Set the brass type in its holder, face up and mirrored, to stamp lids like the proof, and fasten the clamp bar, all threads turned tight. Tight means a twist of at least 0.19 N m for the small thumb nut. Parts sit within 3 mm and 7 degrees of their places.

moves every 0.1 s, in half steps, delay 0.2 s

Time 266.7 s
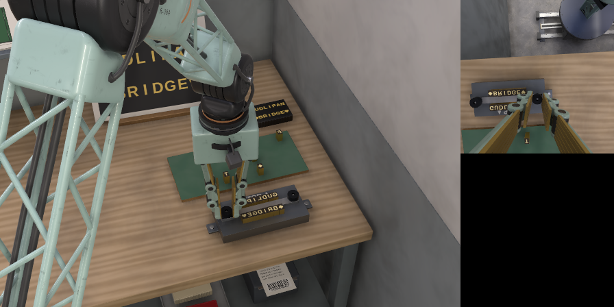C545 R499756468500600500400500496023e469585393

R500498500500512500500
hold
hold
R500498500500500500510
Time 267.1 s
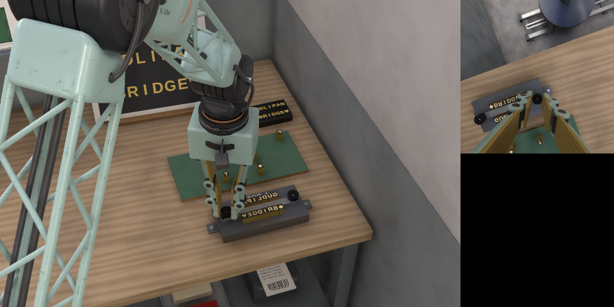C545 R499756468500600500402500518023e469585393

R500498500500500500508
hold
hold
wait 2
R500500500500490500500
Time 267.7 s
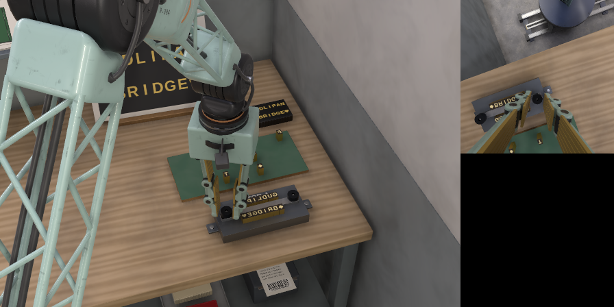C545 R499755468500600500402500518032e469585393

R500500500500468500500
R500500500500444500500
R500500500500428500500
R500500500500420500500
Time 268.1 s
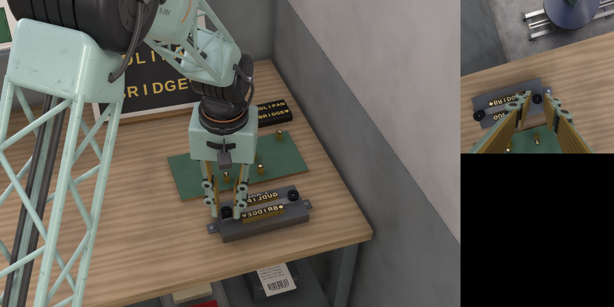C545 R499755468500600500400500507032e469585393

R500500500500418500500
R500500500500418500500
R500500500500416500500
R500500500500416500500
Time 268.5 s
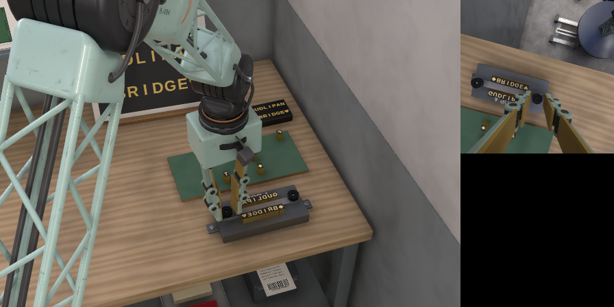C545 R499755468500600500413500452032e469585393

R500500500500418500500
R500500500500418500500
R500500500500418500500
R500500500500418500500
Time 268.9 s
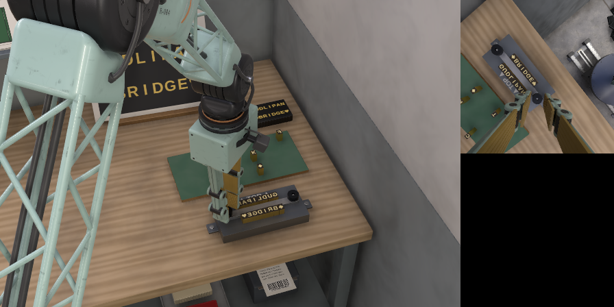C545 R499755468500600500458500409032e469585392

R500500500500418500500
R500500500500418500500
R500500500500418500500
R500500500500418500500
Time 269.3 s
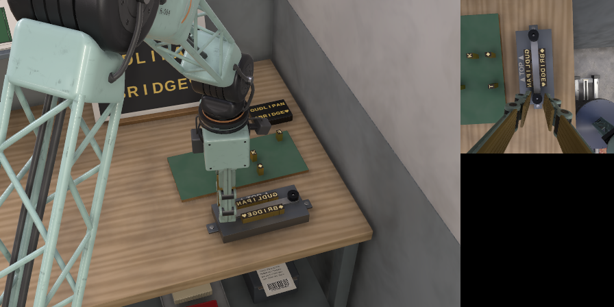C545 R499755468500600500519500402032e469585392

R500500500500418500500
R500500500500416500500
R500500500500416500500
R500500500500418500500
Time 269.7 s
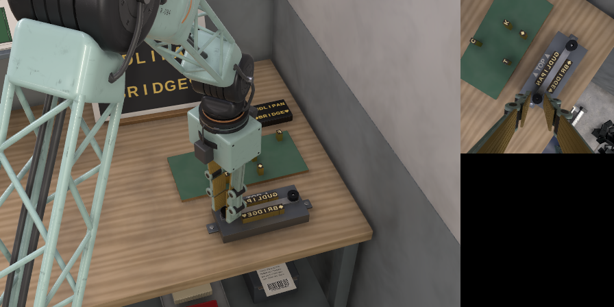C545 R499755468500600500572500431032e469585393

R500500500500418500500
R500500500500418500500
R500500500502426499500
R500500500502438499468
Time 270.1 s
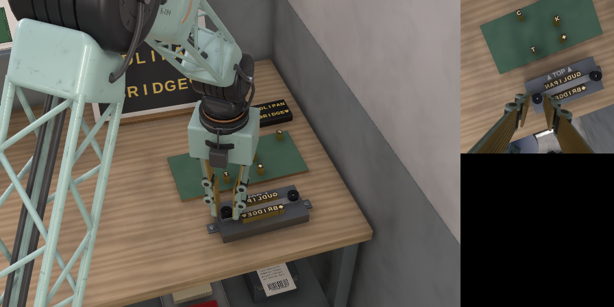C545 R499755468500600500599500487032e469585393

R500500500500460500500
R500500500500484500500
hold
R500500500500500500500
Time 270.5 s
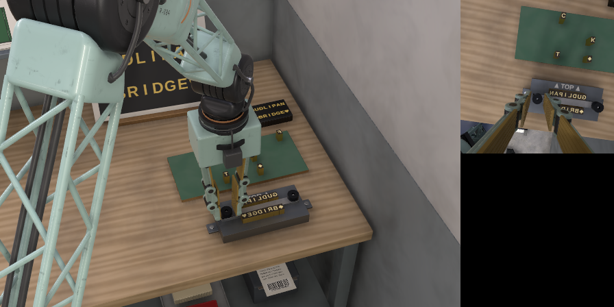C545 R499755468500600500595500533029e469585392

hold
hold
R500500500500518500500
R500500500500544500500
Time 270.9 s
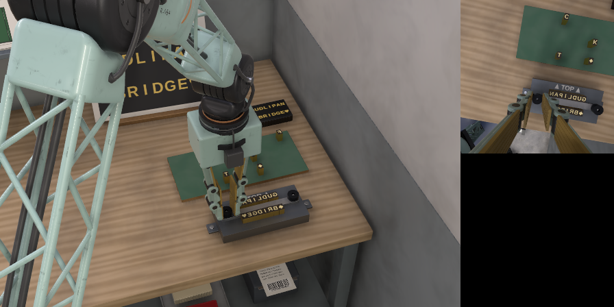C545 R499755468500600500594500534023e469585392

R500500500500564500500
R500500500500574500500
R500500500500580500500
R500500500498580501500
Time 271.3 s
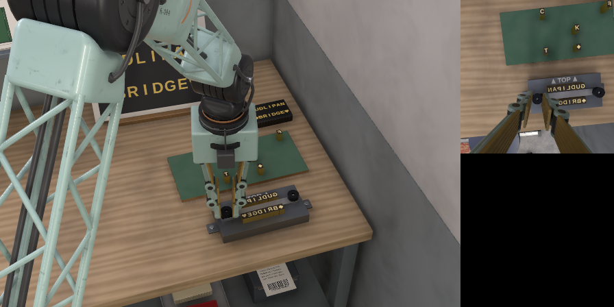C545 R499755468500600500600500499023e469585392

R500500500498580501500
R500500500500580500500
R500500500502580499500
R500500500500582500500
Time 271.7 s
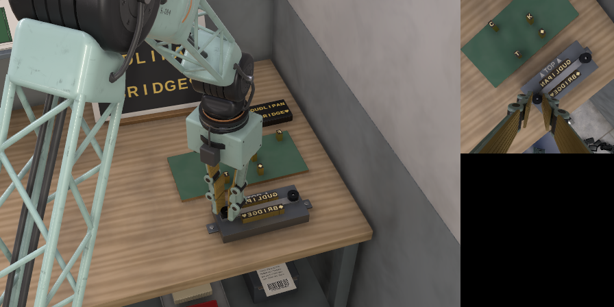C545 R499755468500600500581500442023e469585393

R500500500499582503500
R500500500501580502500
R500500500500580500500
R500500500500580500500
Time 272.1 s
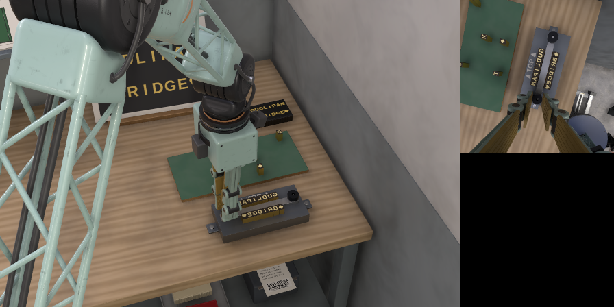C545 R499755468499600500533500406023e469585393

R500500500500580500500
R500500500500572500500
R500500500500558500500
R500500500500534500500
